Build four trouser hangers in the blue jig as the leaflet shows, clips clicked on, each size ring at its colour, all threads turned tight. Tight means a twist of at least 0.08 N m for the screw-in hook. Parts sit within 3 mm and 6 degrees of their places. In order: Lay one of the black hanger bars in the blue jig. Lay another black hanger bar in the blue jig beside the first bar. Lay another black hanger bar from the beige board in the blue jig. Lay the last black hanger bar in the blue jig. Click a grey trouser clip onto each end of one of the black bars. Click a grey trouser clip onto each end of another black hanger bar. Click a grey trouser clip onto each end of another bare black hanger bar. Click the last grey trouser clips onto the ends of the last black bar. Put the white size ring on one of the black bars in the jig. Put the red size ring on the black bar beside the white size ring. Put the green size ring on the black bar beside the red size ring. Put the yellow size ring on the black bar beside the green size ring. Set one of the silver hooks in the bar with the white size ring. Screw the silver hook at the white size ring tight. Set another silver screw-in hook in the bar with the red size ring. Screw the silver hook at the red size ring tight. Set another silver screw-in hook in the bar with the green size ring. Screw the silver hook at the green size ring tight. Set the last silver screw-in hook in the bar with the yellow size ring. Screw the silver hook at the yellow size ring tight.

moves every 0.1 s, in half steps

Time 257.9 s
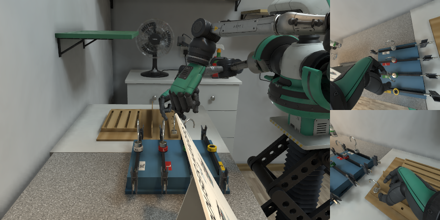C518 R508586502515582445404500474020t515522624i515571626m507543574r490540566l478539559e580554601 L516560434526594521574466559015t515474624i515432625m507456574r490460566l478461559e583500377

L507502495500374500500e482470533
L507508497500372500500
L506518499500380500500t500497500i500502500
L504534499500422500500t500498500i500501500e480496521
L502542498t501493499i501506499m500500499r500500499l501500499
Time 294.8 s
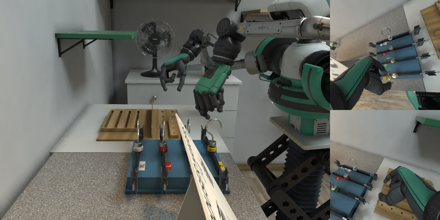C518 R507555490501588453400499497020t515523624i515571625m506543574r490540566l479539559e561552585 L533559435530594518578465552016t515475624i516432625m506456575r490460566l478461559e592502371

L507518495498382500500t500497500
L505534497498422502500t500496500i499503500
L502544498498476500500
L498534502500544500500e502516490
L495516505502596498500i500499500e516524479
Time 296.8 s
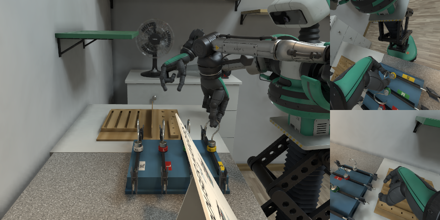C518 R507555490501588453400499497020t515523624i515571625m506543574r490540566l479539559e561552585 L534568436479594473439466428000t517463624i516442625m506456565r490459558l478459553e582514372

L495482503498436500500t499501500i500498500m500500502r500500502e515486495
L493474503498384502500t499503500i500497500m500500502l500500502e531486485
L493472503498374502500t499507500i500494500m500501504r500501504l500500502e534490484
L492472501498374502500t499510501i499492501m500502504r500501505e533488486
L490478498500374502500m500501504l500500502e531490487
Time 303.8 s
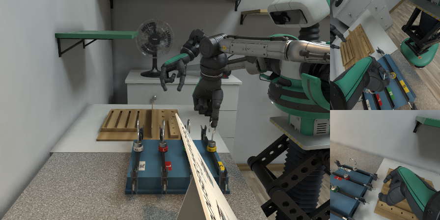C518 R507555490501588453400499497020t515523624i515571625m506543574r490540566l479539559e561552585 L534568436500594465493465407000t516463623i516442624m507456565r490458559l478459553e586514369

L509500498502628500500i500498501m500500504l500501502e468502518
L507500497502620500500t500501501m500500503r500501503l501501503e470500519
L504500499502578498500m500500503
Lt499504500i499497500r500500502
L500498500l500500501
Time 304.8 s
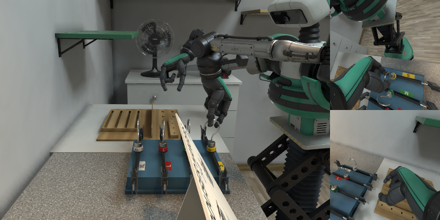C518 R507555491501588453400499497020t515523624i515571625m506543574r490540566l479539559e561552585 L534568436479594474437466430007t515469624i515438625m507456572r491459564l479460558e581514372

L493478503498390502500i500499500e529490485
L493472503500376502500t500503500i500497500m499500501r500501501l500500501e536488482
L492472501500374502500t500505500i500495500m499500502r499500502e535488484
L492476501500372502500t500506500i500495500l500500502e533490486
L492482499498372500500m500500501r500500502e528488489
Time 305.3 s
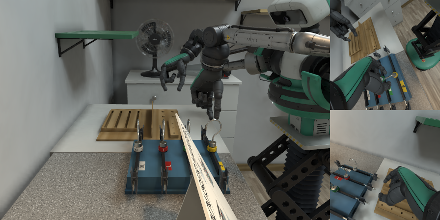C518 R507555490501588453400499497020t515523624i515571625m506543574r490540566l479539559e561552585 L533561436513594467533465412014t515474624i516433625m506456574r490459565l478460559e589512368

L494486497498374500500e524488492
L495490495498374502500e519486495
L495494495500374502500e514486499
L497498493500372502500
L499500492498372500500e500474510
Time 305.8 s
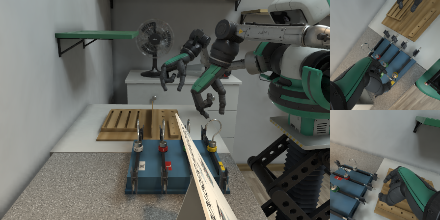C518 R507555490501588453400499497020t515523624i515571625m506543574r490540566l479539559e561552585 L533560435536593496593464492016t515475624i516432625m506456574r490460566l479460560e593508367

L501500492498372502500e493468517
L501498494498374502500e486466522
L505504495498374500500
L505512495498374500500e476466530
L505526495498400500500t500496500i500503500
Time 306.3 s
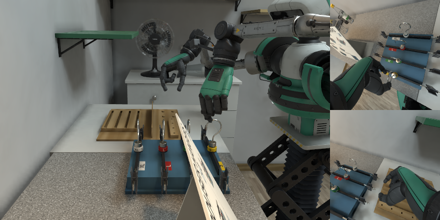C518 R507555490501588453400499497020t515523624i515571625m506543574r490540566l479539559e561552585 L533561434519594528549466580016t515475624i516432625m506456574r490460566l479460560e590501373

L503540496498446500500
L500540500500510500500
L497526504502572500500r500500499e510524481
L495510505502612500500t500494499i500506499m500500498r500500498l500500498e521530473
L497502508502626500500t500501500i500499500m500500501r499500500l500501500e523532474
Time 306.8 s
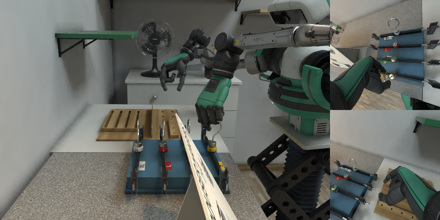C518 R507555490501588453400499497020t515523624i515571625m506543574r490540566l479539559e561552585 L533568434530594518577465553007t515469624i516437625m506456573r490460565l478460559e590504371

L499500508502628500500t500496499i500504499m500500499r500500499l500500499e520532477
L499498508502628500500t500492498i501508498m500500497r500500497l501500498e516532481
L501500508502626500500t501488497i502513497e508526487
L502500509502626500500m500500497r500500497l501499497e501522492
L503498507502626500500t500494498m500500497r500500497e494516497
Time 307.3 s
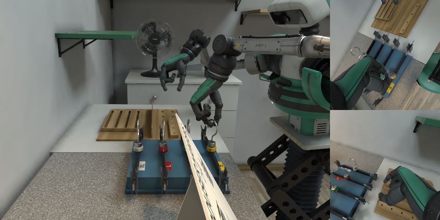C518 R507555490501588453400499497020t515523624i515571625m506543574r490540566l479539559e561552585 L533568435531593482581464454000t517460621i517447623m506456570r490460562l479460556e593510367

L505498505502628500500t499499500i499500500m500500497l500500498
L508500503502628500500t499501501i499498501m500500497r500500497l500500498
L509500504500628498500t499503501i499497501m500500497l500500498e473504511
L508500501500626498500t499503501i499497501r500499498l500499498e471500515
L508500499502626498500t499502501m500499500r500498500l500499500e470498517
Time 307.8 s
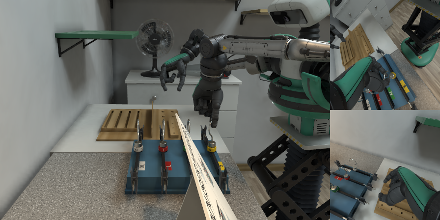C518 R507555490501588453400499497020t515523624i515571625m506543574r490540566l479539559e561552585 L534569436499594465494465407000t516463623i516444624m506456566r490459558l479459553e587513369

L509500498502628498500t499502501i499497501m500500502r500499501l500500501
L507498497502628500500t499504501i499495501m500500503r500500503l500501502
L504494499502574500500m500501503l501501502
L498486502500478500500t499503500m500500503r500500503l501501502e507494497
L493478503498404500500i500498500e524484490
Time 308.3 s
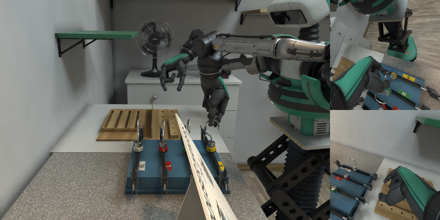C518 R507555490501588453400499497020t515523624i515571625m506543574r490540566l479539559e561552585 L534567436484594470452466419005t515468624i515439625m506456570r490459562l479460556e583513371

L493472503498376500500t500504500i500496500m500500502r500500502l500500502e531488485
L494472501498374502500t500506501i500494501m500501503r500501503l500500502e534492484
L492474499498374502500t500506501i499494501m500501503e533490486
L492480499500374502500m500500502l500500502e532484490
L492486497500372502500t500502500m500499502r499500501
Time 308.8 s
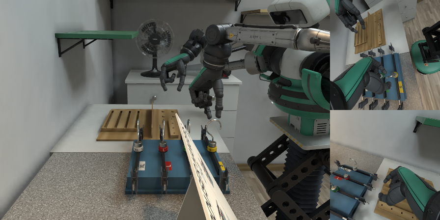C518 R507555490501588453400499497020t515523624i515571625m506543574r490540566l479539559e561552585 L533561435520593471551464422015t515474625i515432626m507457573r491460565l479461559e591510368

L495492495500372502500
L497496495498372500500e512484500
L497498493498374500500
L497498493498374502500
L499500492498374502500
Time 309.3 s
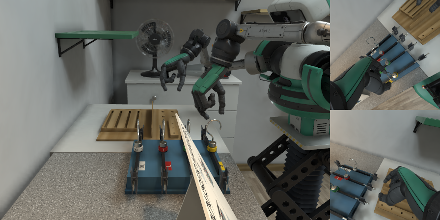C518 R507555491501588453400499497020t515523624i515571625m506543574r490540566l479539559e561552585 L533560435535593504593464513016t515475624i515431626m507456575r490460566l479460559e593506368

L501498492498372502500
L505504493500372500500
L507512495500374500500
L505526497498400500500t500498500i500502500e475478524
L502540498498448500500t501494499i501507499m500500499r500500499
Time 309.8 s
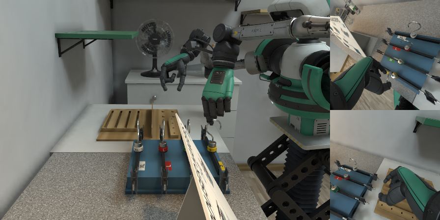C518 R507555490501588453400499497020t515523624i515571625m506543574r490540566l479539559e561552585 L533563434516594530540466585014t515474624i515432626m507456575r490460566l479460559e588501373

L502538500500484500500t500497500i500504500m499500500r501500500
L502522498500498500500t500497499i500504499
Lt500493498i501507498m500500498r500500499l500500499
Lt500501500i500502500m501500500r499500500l500501500
Lt500497499i500505499m500500499r500500499
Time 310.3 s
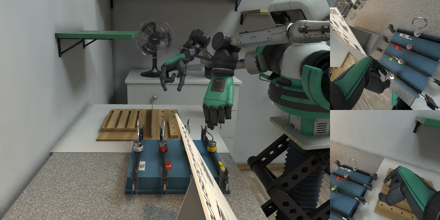C518 R507555490501588453400499497020t515523624i515571625m506543574r490540566l479539559e561552585 L534568434515594530538466586005t515468623i516440625m507456573r490460565l478461559e587501374

Lt501493499i501508498m500500497r500500497l501500497
L500500502500508500500t500502501i500496501m500500501r500500501l501500501
L495502503500550498500m500500502
L495506505502596498500i499492502m500500502r500500502l500500502e518524479
L495504507502620498500m500500501
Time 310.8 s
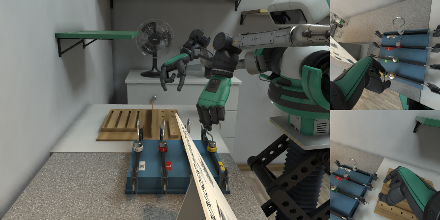C518 R507555491501588453400499497020t515523624i515571625m506543574r490540566l479539559e561552585 L533568435528593522570465562009t515470624i516437626m506456574r490460566l479461560e588504372

L497502508502626500500
L499500508502626500500e518530479
L501500508504628501500e515524484
L502498509504628499500e508520489
L505500507502626500500i499500500e499520494
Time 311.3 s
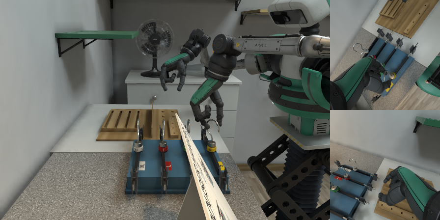C518 R507555490501588453400499497020t515523624i515571625m506543574r490540566l479539559e561552585 L533568435535593489589463473009t515470624i515436626m507456575r490460566l479461560e592510367

L505500507502626500500
L505498505502626500500
L508500503502628500500e478506510
L510500502504628499500i500500499e478502510
L508500499502628498500t499499500e471502515
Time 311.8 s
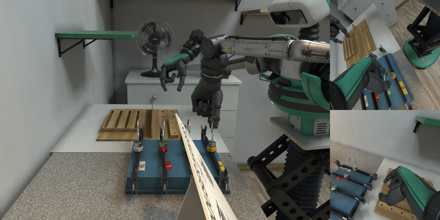C518 R507555491501588453400499497020t515523624i515571625m506543574r490540566l479539559e561552585 L534569436504594465504465406009t516471624i515437625m507456575r490460566l479461560e588513368

L508500499502626498500e466502518
L507500497502626500500e468502518
L507498497502612500500t500496499i500502500m500500499
L502490500500528500500t500490497i501507498m500500497r500499498l500500498
L495480503498436500500t501488497i502509498m500500498r500500498e516490493
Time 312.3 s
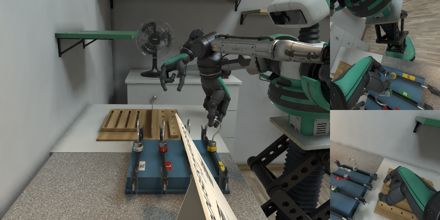C518 R507555490501588453400499497020t515523624i515571625m506543574r490540566l479539559e561552585 L534568436480594473438466429005t516468624i516439624m507456573r490460565l479461559e582514372

L491474502498384500500t500494498i501504499e531484485
L491472502498374500500t499506501i499494501m500500501r500500501l501500501e536486482
L492474501498374502500t498512502i498488502m500500502r500500502l500500502e534492484
L492476501498374502500t499511502e533490486
L492482499498374502500l500500501e528488489
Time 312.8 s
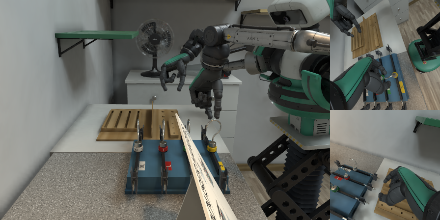C518 R507555491501588453400499497020t515523624i515571625m506543574r490540566l479539559e561552585 L533561436518593469542464417013t515473624i515433625m507456574r490460566l478461560e589511368

L493488495498372502500e523486494
L495494493498372502500e519484497
L497498493498374500500t500501500
L499498494498374500500e503478507
L499500494498374502500
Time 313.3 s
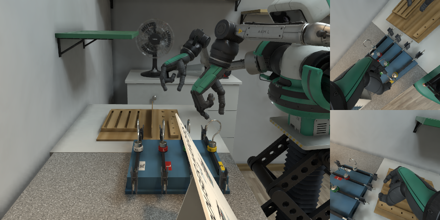C518 R507555490501588453400499497020t515523624i515571625m506543574r490540566l479539559e561552585 L533560435537593500593463502015t515475624i515432625m507456574r490460566l479461560e593507368

L501500492498372502500
L503500492498372502500
L505506493498372500500
L505518495498382500500t500497500i500502500
L505534497498424500500t500498500i500501500
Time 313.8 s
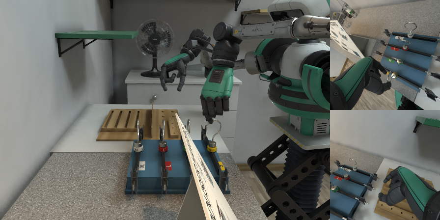C518 R507555491501588453400499497020t515523624i515571625m506543574r490540566l479539559e561552585 L533562434517594530543465583014t515473624i515433625m507456574r490460566l479461560e589501373

L502542500498476500500t501493499i501506499m500500498r500500499l500500499
L498534502500544498500t500497500i500503500m499500500r499500500l501500500
L495518505502596498500t500496499i500504499r500500499l500500499e516524479
L495506505502622500500t499501501i499499501m500500501r500500501l500500501e525526474
L497500508502626500500t500498500i500502500r501500500l500499500
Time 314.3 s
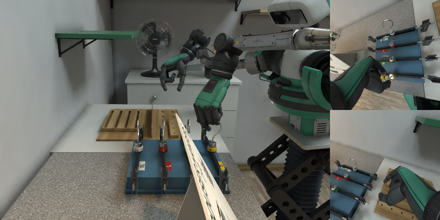C518 R507555490501588453400499497020t515523624i515571625m506543574r490540566l479539559e561552585 L533569435533593515582464545008t515470624i515436625m506456574r490460566l478461560e589506370

L499498508502626500500t500492498i501507498m500500498r500499498l500499498
L501500508504626501500t501487496i502513496m500500497r500500497l501500497e515530483
L501500508504628501500t500493498i501507498m500500497r500500497l501500497e510518490
L502498509504628501500t499500500i500501500m500500497r500500497l501499498
L505498507504626501500i499496501m500500497r500500497l500500498
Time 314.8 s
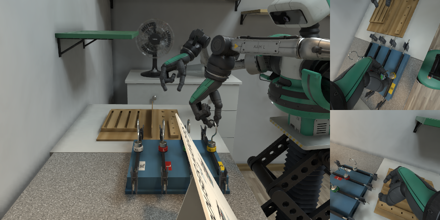C518 R507555490501588453400499497020t515523624i515571625m506543574r490540566l479539559e561552585 L533569435530593479575464445000t516462622i516444623m506456570r490460562l479460556e592512367

L507498505502626500500t499505501i499496501m500500497l500500498
L508500503502628500500t499504501i499496501r499499498e478504510
L508500501502628498500t499504501r499499500e473500513
L508500499502626498500i499497501m500500501r500499501l500500501e471502515
L508500499502626498500m500500502r500500502l500500502e466504518
